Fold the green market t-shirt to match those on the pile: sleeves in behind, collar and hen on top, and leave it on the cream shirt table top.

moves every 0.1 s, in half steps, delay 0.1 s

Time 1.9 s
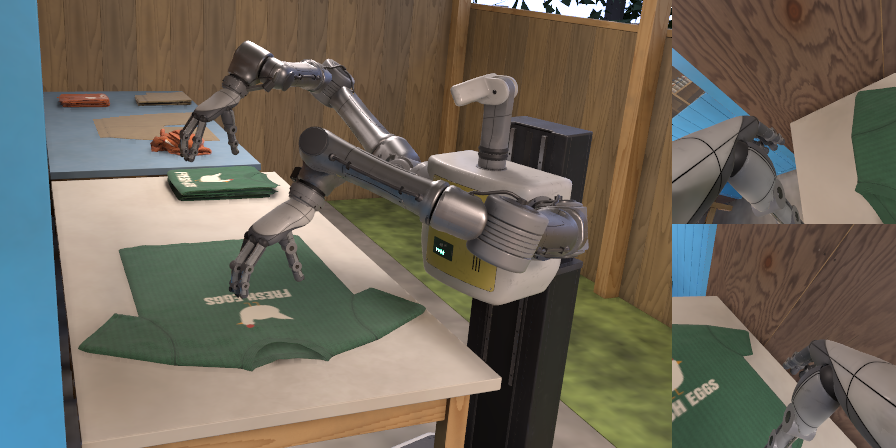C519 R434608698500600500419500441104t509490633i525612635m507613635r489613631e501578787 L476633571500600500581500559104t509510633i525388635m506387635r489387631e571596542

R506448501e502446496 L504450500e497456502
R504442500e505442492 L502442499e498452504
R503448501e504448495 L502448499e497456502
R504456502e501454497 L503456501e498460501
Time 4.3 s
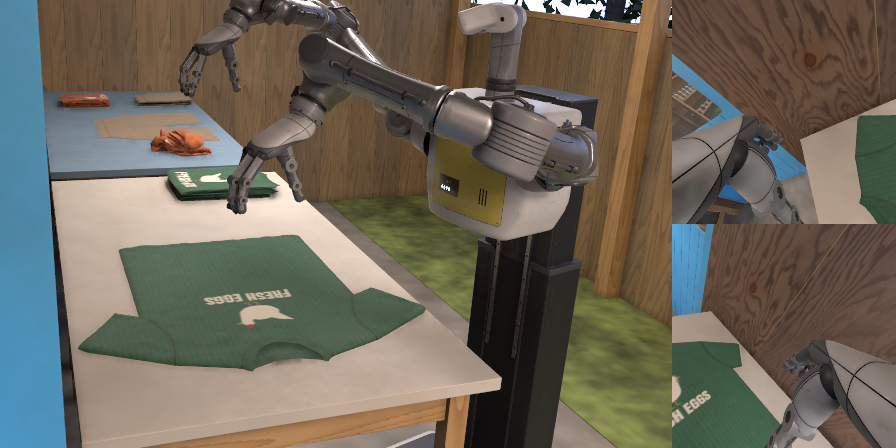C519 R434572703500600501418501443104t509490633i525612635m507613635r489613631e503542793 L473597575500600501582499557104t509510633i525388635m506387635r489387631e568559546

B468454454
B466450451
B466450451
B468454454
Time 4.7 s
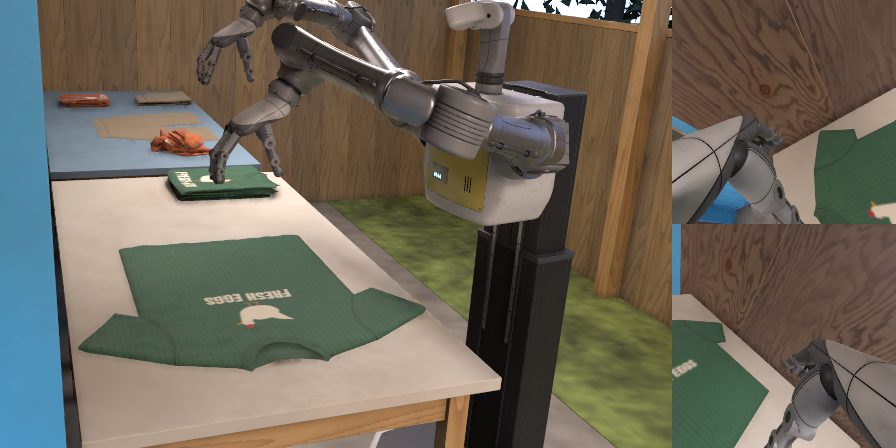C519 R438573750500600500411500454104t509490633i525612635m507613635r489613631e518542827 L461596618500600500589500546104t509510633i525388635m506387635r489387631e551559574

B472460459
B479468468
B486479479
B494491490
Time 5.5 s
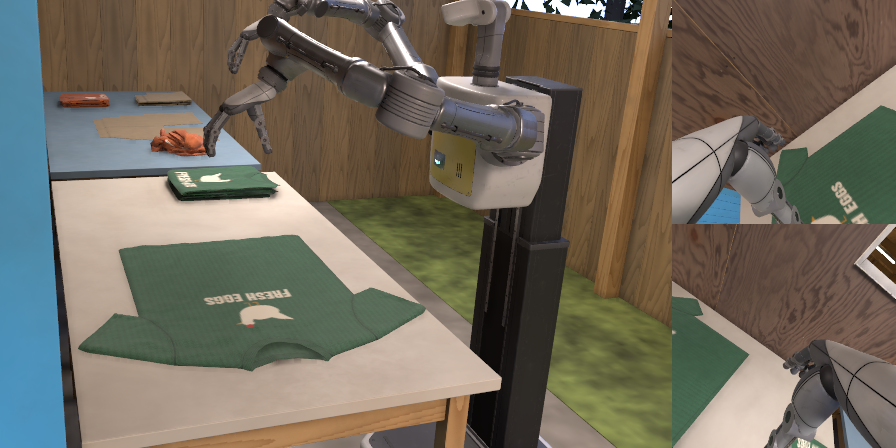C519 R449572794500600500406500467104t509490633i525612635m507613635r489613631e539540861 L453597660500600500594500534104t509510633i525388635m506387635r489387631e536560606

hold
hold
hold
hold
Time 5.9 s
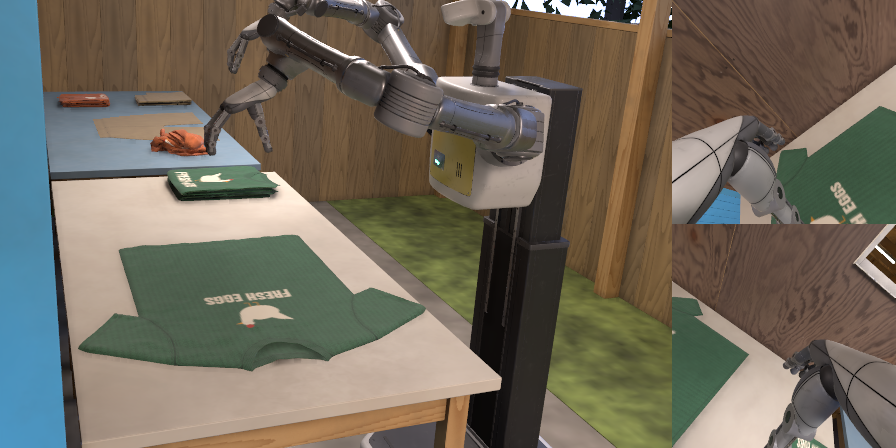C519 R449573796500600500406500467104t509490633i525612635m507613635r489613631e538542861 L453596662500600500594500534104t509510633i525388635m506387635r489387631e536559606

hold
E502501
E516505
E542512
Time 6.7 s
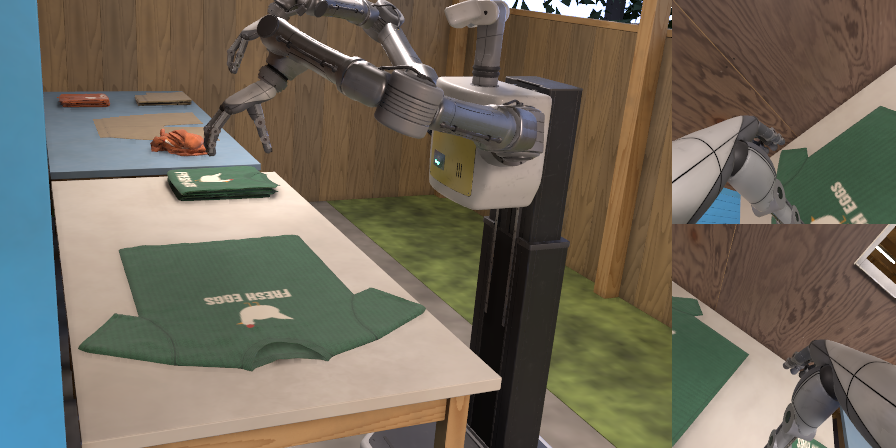C519 R449572795500600500406500467104t509490633i525612635m507613635r489613631e539541861 L453597661500600500594500534104t509510633i525388635m506387635r489387631e536559606

E648544
E639541
E618535
E587525
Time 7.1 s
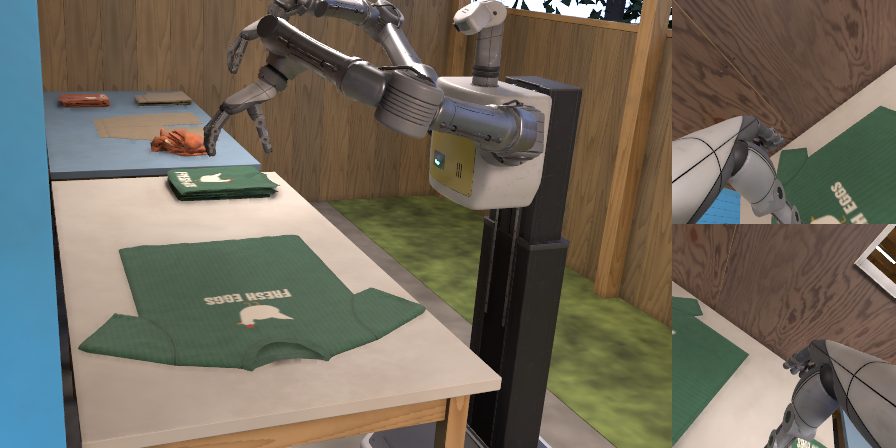C519 R449573795500600500406500467104t509490633i525612635m507613635r489613631e538541861 L453597661500600500594500534104t509510633i525388635m506387635r489387631e536559606

hold
hold
hold
hold
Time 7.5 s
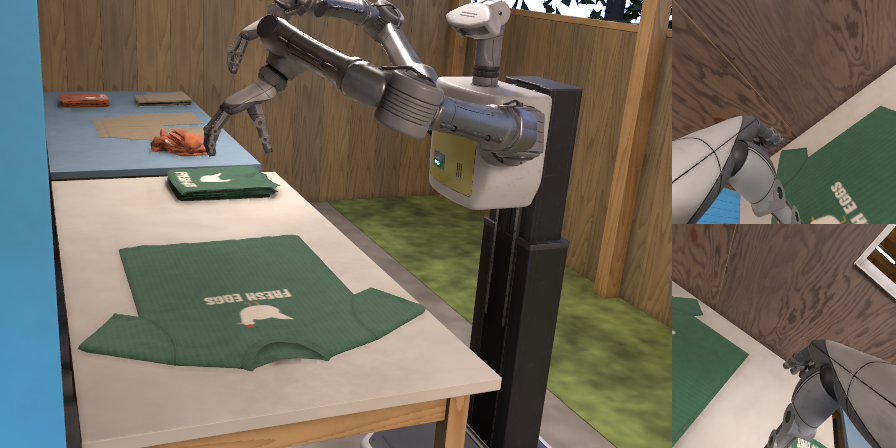C519 R449572795500600500406500467104t509490633i525612635m507613635r489613631e538541861 L453597661500600500594500534104t509510633i525388635m506387635r489387631e536559606

hold
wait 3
R501500504
R492506512497502501500
R478514520493504502500e481534512
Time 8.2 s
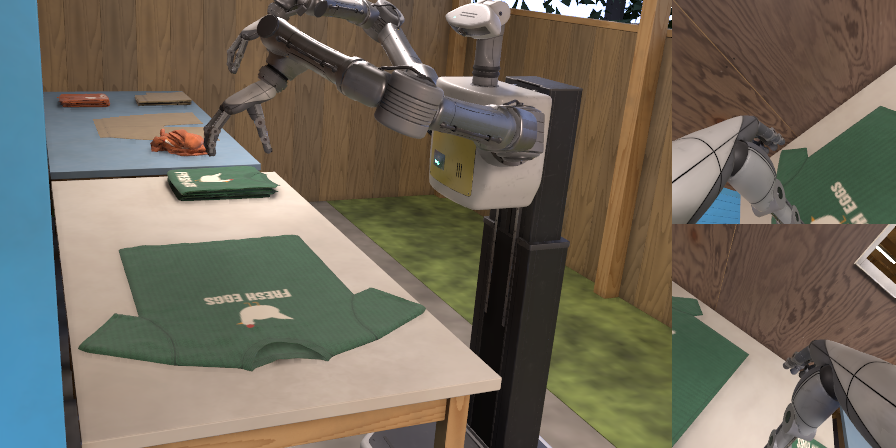C519 R448573795500600500406500466104t509490633i525612635m507613635r489613631e538541861 L453597661500600500594500534104t509510633i525388635m506387635r489387631e536559606

R465522528490506503500e471550515
R453534532490508503500e462566516
R444550533489510502500
R436566526489510500500
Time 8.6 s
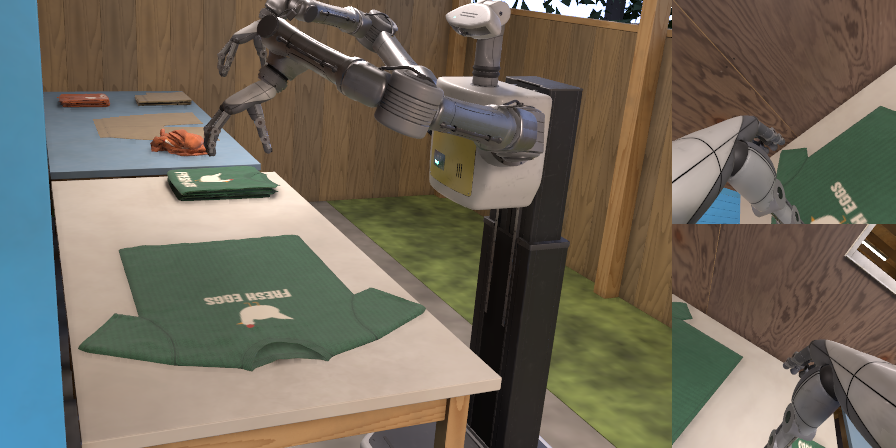C519 R440577800499600494404497471104t509490633i525612635m507613635r489613631e533551864 L453596661500600500594500534104t509510633i525388635m506387635r489387631e536559606

R427580515490510499500
R418596497492508499500
R418608475494506498500
R421616447497504497500
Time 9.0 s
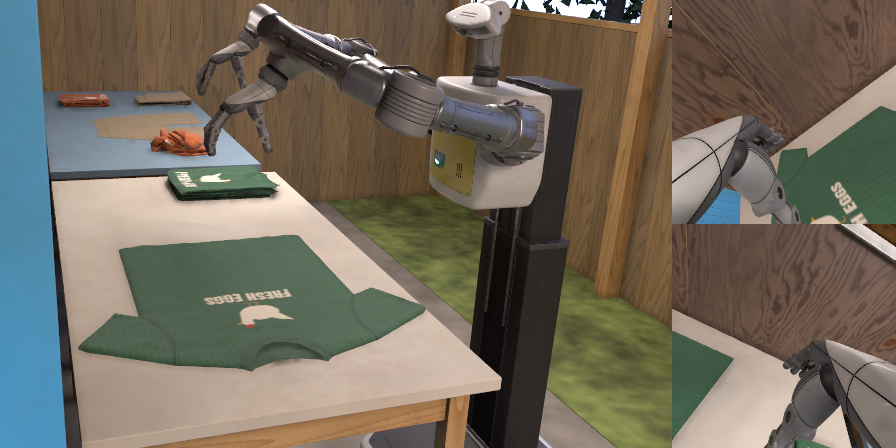C519 R424594804499599485403496478104t509490633i525612635m507613635r489613631e519573864 L453596661500600500594500534104t509510633i525388635m506387635r489387631e536559606

R426616421501500498500
R434614398505498498500
R445606381507496498500e409596402
R456594366510492501500e418584395
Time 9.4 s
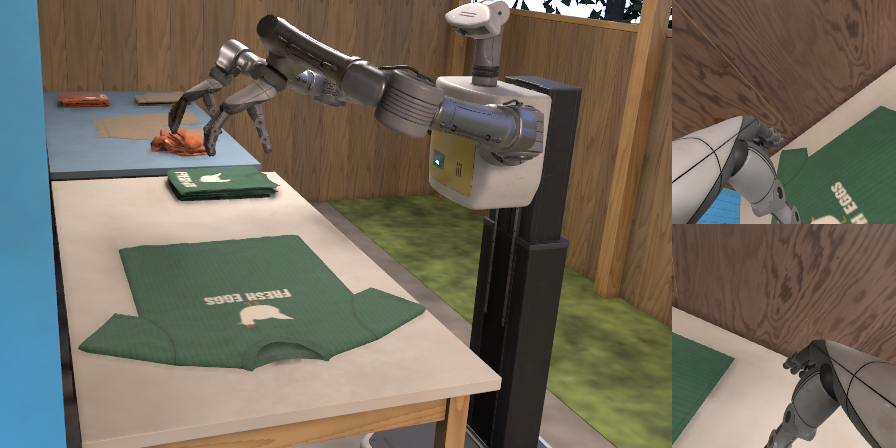C519 R409616792502599484402499479104t509490633i525612635m506613635r489613631e501595852 L453597661500600500594500534104t509510633i525388635m506387635r489387631e536559606

R468580362511490504500e430570392
R480562364511490504500
R490548371511490506500
R497534389510490508500
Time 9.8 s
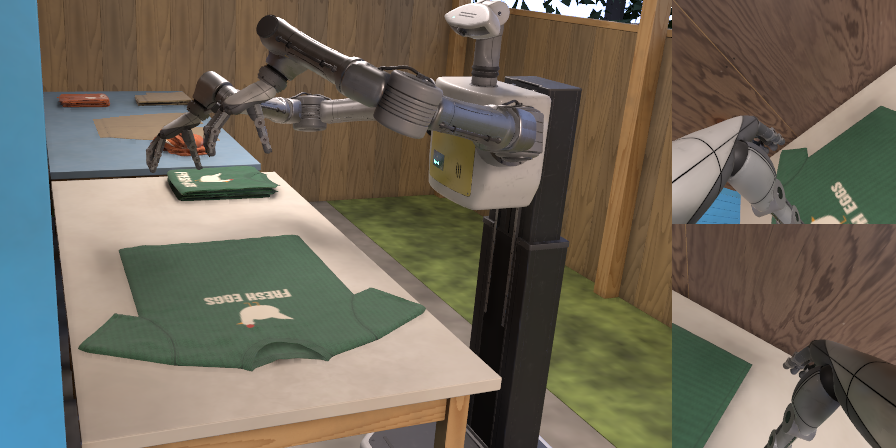C519 R399638762504600493404502472104t509490633i525612635m506613635r489613631e486609831 L453597661500600500594500534104t509510633i525388635m506387635r489387631e536559606

R502524410508490507500
R504516436507494505500
R505506462503496503500
hold
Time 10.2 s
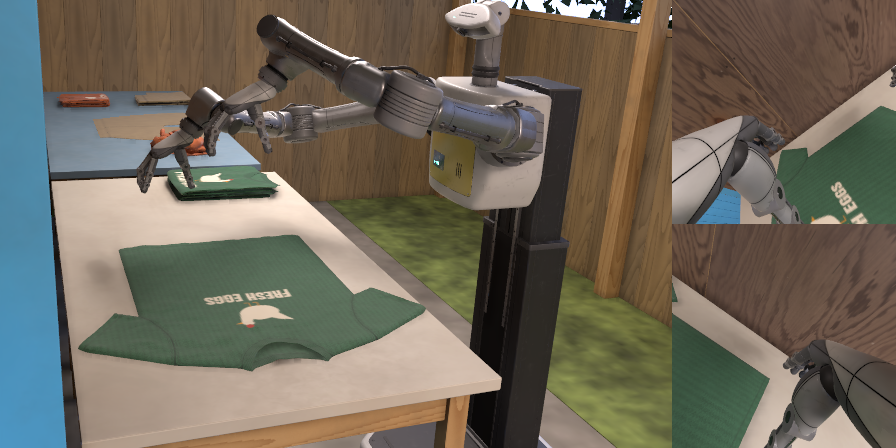C519 R398644743501600500406501466104t509490633i525612635m507613635r489613631e480614816 L453597661500600500594500534104t509510633i525388635m506387635r489387631e536559606

hold
R502498501
hold
Rt500501500i500499500m500498500r500498500 L503500497t500498500i500502500m500502500r500502500
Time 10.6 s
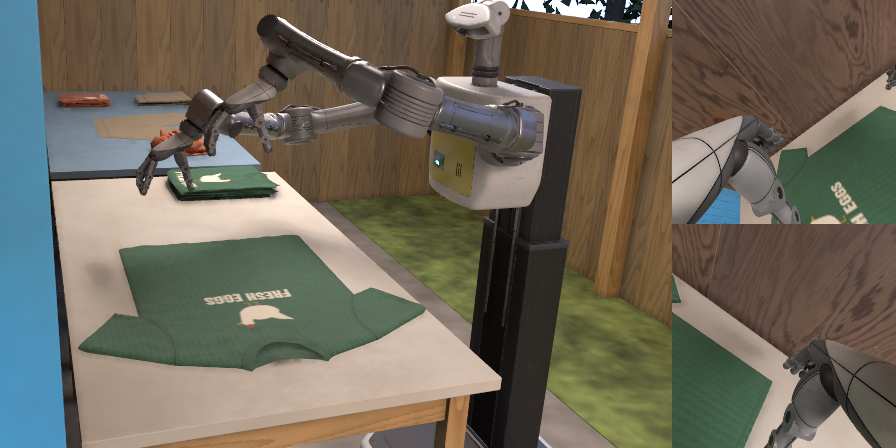C519 R398645741500600500406500466104t509490633i525612635m507613635r489613631e480614815 L453596661500600500594500534104t509510633i525388635m506387635r489387631e536559606

R503500499t501505501i500495501m500495500r500495500 L503506484t501495501i500505501m500505500r500505500
R503504499t501508500i500492500m500492500r500492500 L502512469t501492500i500508500m500508500r500508500
R501506496t502509500i500491500m500490500r500490500 L502516458t501491500i500509500m500510500r500510500
R501506496t502510500i500491500m500490500r500490500 L503520455t502490500i500509500m500510500r500510500
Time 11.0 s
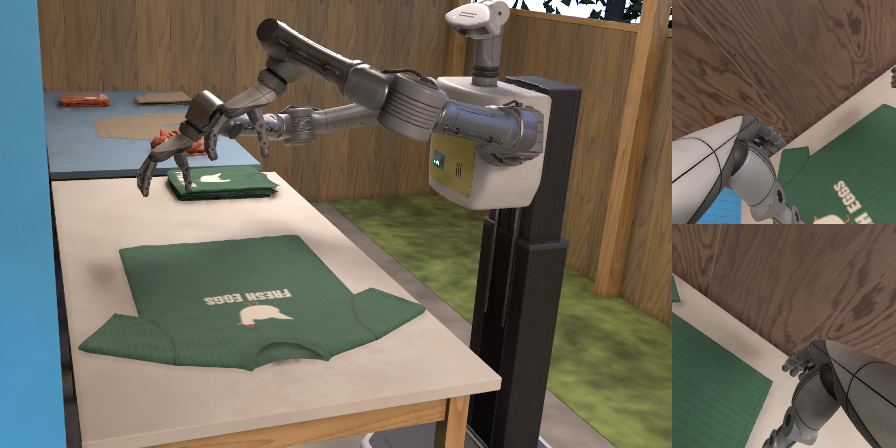C519 R398646741500600500406500466092t510497634i525604636m506606635r489606631e480615815 L453598657500600500594500534091t510503634i525396636m506394635r489394631e538560604

R501508496t502510500i500490500m500489500r500490500 L503524448t502490500i500509500m500511500r500510500
R501510496t502510500i500489500m500489500r500490500 L502528446t502490500i500510500m500511500r500510500
R501512496t500504500i500499500m500499500r500495500 L500534439t500496500i500501500m500501500r500505500
R501514496t501517500i500492500m500496500r500495500 L501538432t501483499i500508500m500504500r500505500
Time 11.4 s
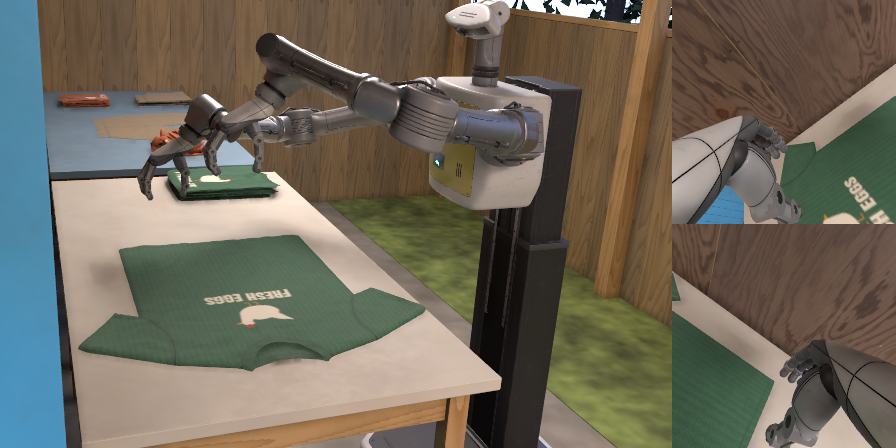C519 R398648740500600500406500466068t512508634i525593636m506593635r489594631e480616814 L453603647500600500594500533069t512491634i525406636m506407635r489406631e543564598

R499516496t500502500i500497500r500498500 L502546429t500499500i500503500r500502500
R499518496t500501500i500497500m500495500r500497500 L501552424t500501500i500504500m500505500r500503500
R499518496t499496500m500498500r500499500 L499560423t499505500m500502500
R499520496 L498564423t500501500r500501500
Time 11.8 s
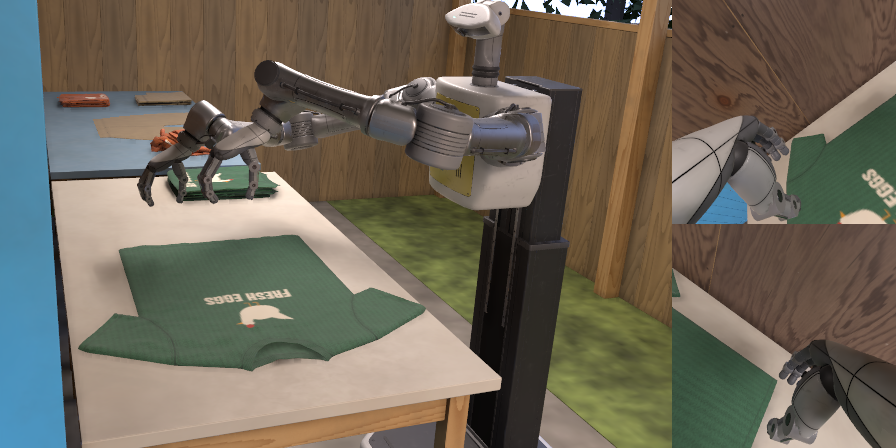C519 R397652739500600500406500466058t513514634i525589636m506589635r489589631e480618813 L452615630500600500594500534059t513487634i525411636m506411635r489411631e549570592

R498520495t500499500 L498568423
R498522495502500501500 L496570427
R499522497 L497574431499498502500
R499522497 L497574435
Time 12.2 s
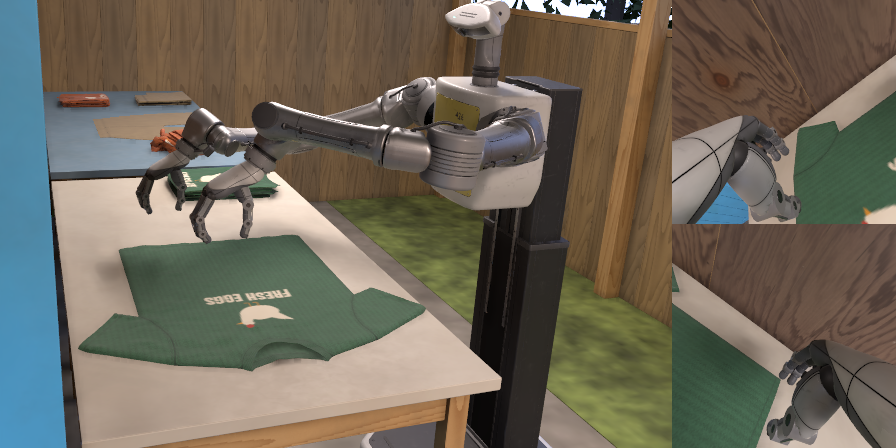C519 R396657738500600501406500466059t512513634i525589636m506589635r489589631e480620812 L451630614501600500594500534059t512487634i525412636m506411635r489411631e555578587

R499520497 L497570444
R501518498 L495568449
R500516500 L496566456
R498516499 L496564463
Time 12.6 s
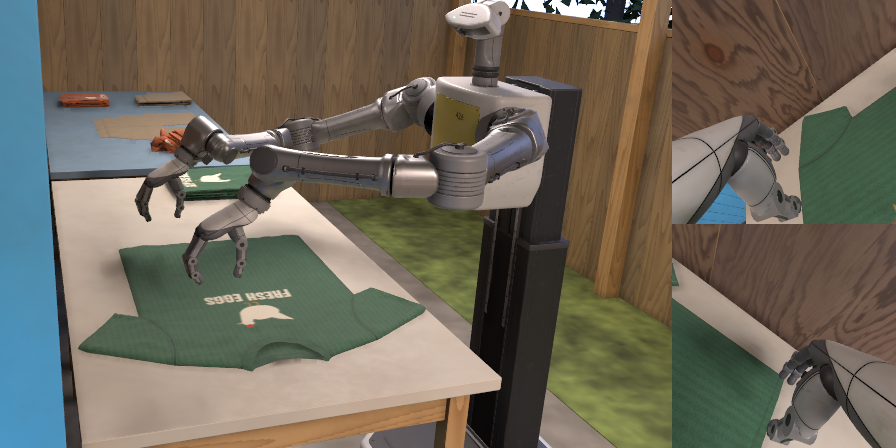C519 R396662737500600501406500466059t512513634i525589636m506589635r489589631e481622810 L450646601500600500594500534059t512487634i525412636m506411635r489411631e557586586

R499514497 L496558469
R501512498 L496552475
R500510500 L498546480
R499508502 L500542483
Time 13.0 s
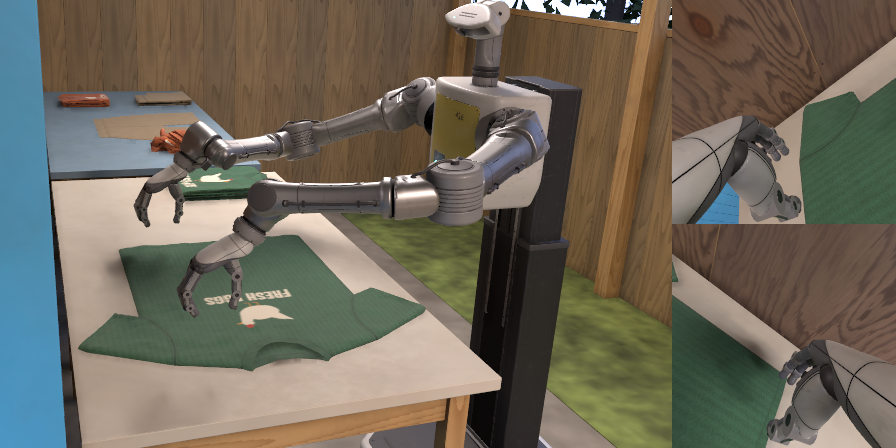C519 R395665737500600501406500466059t512513634i525589636m506589635r489589631e481624809 L448659595500600500594500534059t512487634i525412636m506411635r489411631e557593586

R500506500 L499538485
R502506501 L498532489
R502502501 L500518494
hold
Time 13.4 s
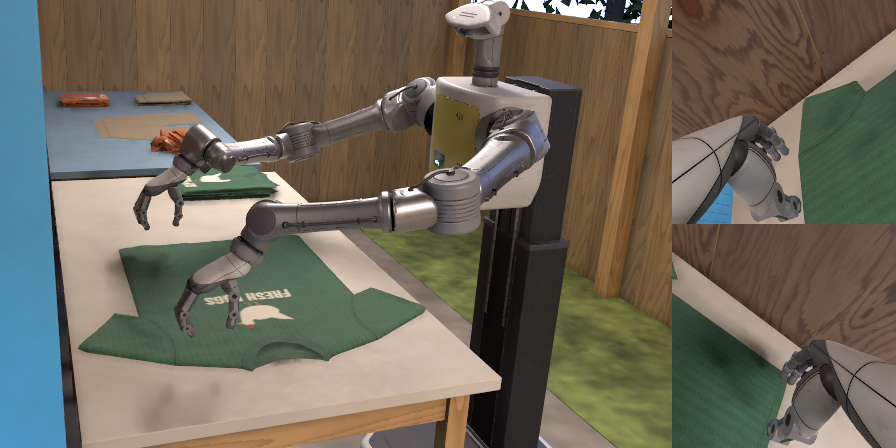C519 R395667737500600501406500466059t512513634i525589636m506589635r489589631e481625809 L448667591500600500594500534059t512487634i525412636m506411635r489411631e557598587

hold
hold
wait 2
R504498501 L501496503
hold
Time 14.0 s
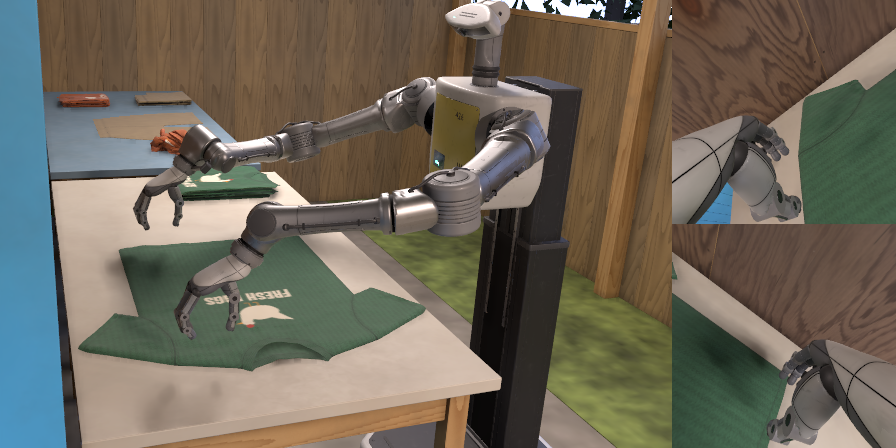C519 R395667737500600501406500466059t512513634i525589636m506589635r489589631e481625809 L448667591500600500594500534059t512487634i525412636m506411635r489411631e557598587

R503496503 L503496503
hold
hold
hold
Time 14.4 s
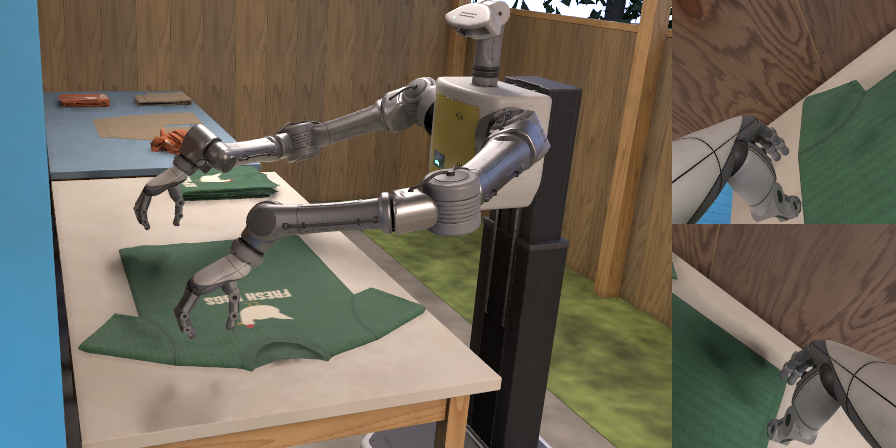C519 R395667737500600501406500466059t512513634i525589636m506589635r489589631e482625809 L448667592500600500594500534059t512487634i525412636m506411635r489411631e557598587

R502504501 L502504507
R503512503 L500510513
R503520503 L498516516
R503526503498502499500 L498522518
R503532503 L498530518
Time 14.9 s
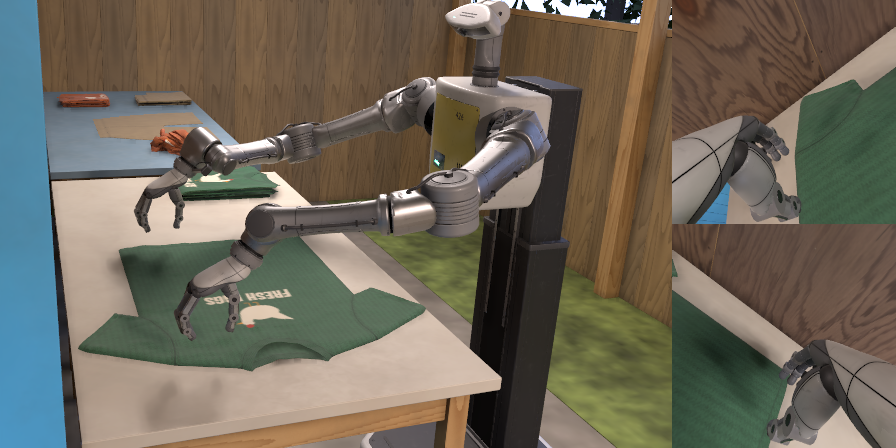C519 R395669737500600501406500466059t512513634i525589636m506589635r489589631e482626809 L448669593500600500594500534059t512487634i525412636m506411635r489411631e556599588

R503534503 L498532516502500501500
R504532501 L500532513
R504528501 L501530509500500500500
R502522501499500502500 L501524504
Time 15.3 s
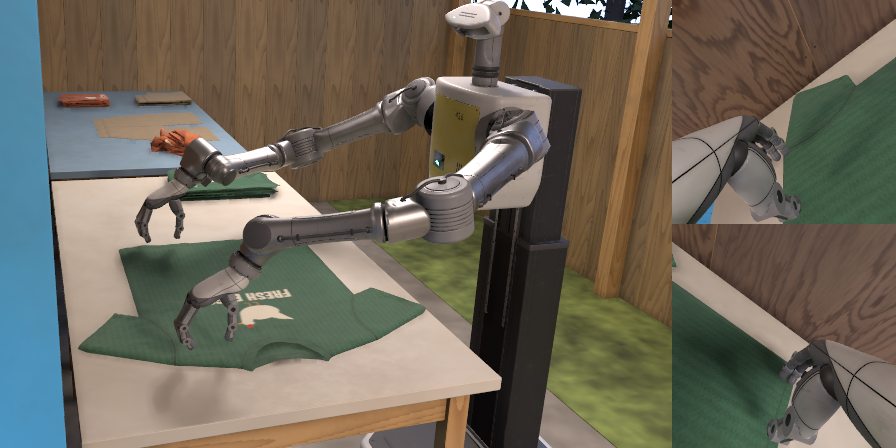C519 R395676737501600500406501466059t512513634i525589636m506589635r489589631e484630808 L447675596500600501594500534059t512487634i525412636m506411635r489411631e554603589

R502516501 L501516503
L501508503
R502500501
hold
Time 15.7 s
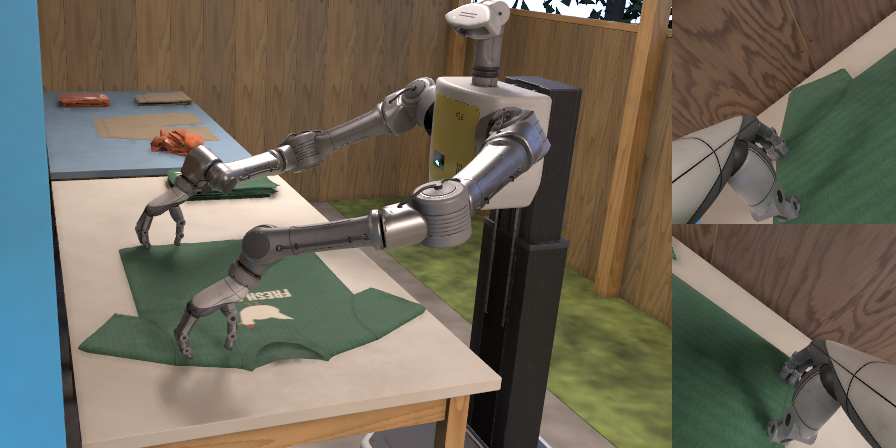C519 R395680737500600500406500466059t512513634i525589636m506589635r489589631e485632808 L447680597500600500594500534059t512487634i525412636m506411635r489411631e553605591

hold
R502500501
R502502501 L502500501
R504504501 L502504501
R503506503 L504506501
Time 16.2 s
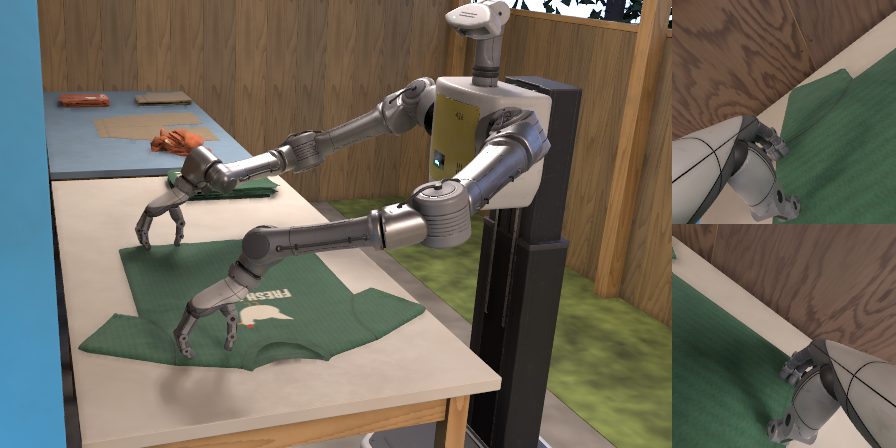C519 R395681737500600499406500466059t512513634i525589636m506589635r489589631e485632807 L446681597500600500594500534059t512487634i525412636m506411635r489411631e553605591

R502506501 L503504503
R502504501 L501504503
R502504501 L502504501
R501506503 L504504501
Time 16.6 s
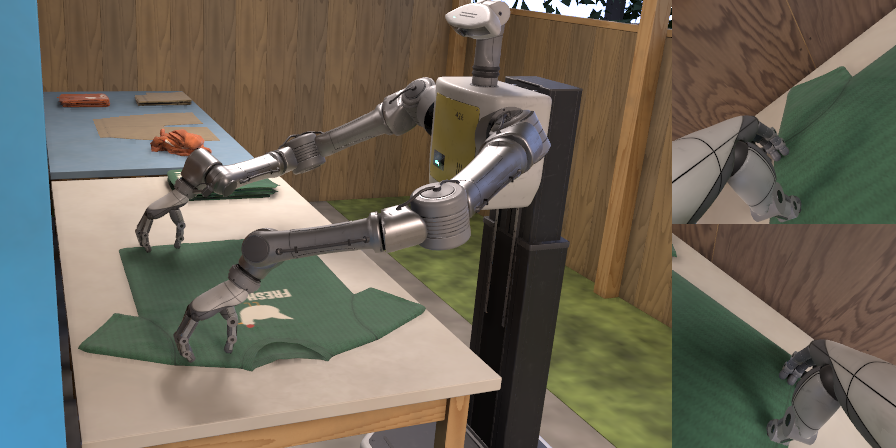C519 R395683737500600500406500466059t512513634i525589636m506589635r489589631e485633807 L446682597500600500594500534059t512487634i525412636m506411635r489411631e553606591

R502504501 L504504501
R502504501 L502504501
R502506501 L502506501
L502506501
